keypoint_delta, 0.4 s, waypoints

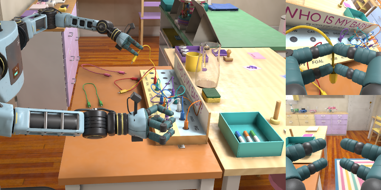R 102 470 838, 100 0 9, 9 -1 -100, 19, tips 19 -18 109, 19 18 109, -19 18 109, -19 -18 109. L 6 511 1559, 80 42 -43, -22 -46 -86, 0, tips 19 7 109, 19 -7 109, -19 -8 107, -19 9 107. Base. Camera 696, 1 42 91, 100 -2 0

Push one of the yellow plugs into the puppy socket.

R500500500501500496500500505t500500500i500500500m500500500r500499500 L539545516545421559543409563t500493495i500512491m500508494r500491493 B500500500
